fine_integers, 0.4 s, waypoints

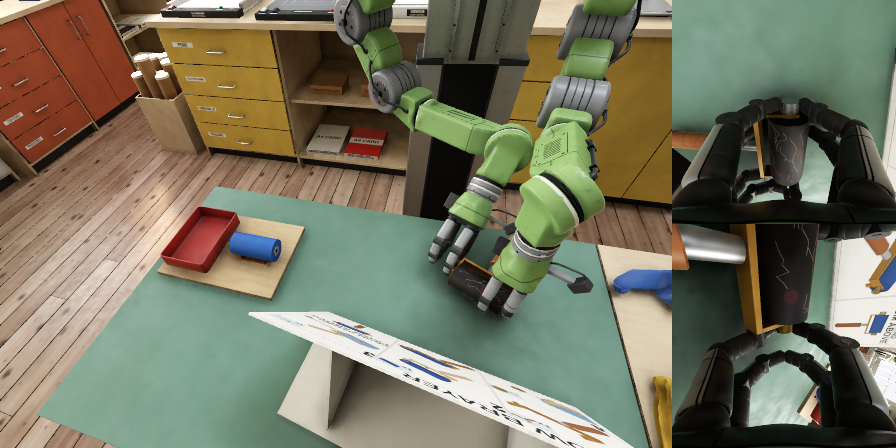R 451 -41 31, 61 -37 -70, 63 -31 71, 15, tips 19 -15 146, 18 16 146, -18 6 142, -18 -6 142. L 515 69 32, 0 0 -100, 85 -53 0, 16, tips 19 22 146, 18 -10 147, -18 -40 146, -18 36 146. Base. Camera 884 -123 603, -65 -20 -73, -21 97 -8
45086,-4142,3096,20542,12306,4671,1483,1854,-1522,14584,1842,1561,14628,-1842,618,14234,-1842,-557,14236,51452,6863,3178,27447,15264,19,1628,1857,2237,14597,1842,-991,14665,-1842,-3985,14630,-1842,3577,14616,0,0,0

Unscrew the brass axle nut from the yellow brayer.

45176,-4253,2942,22477,13428,3440,1730,1855,-1632,14585,1842,1664,14629,-1842,717,14234,-1842,-660,14239,51434,6873,3187,27469,15265,-10,105,1857,874,14121,1842,782,13841,-1842,-1909,14234,-1842,1626,14211,3,2,2
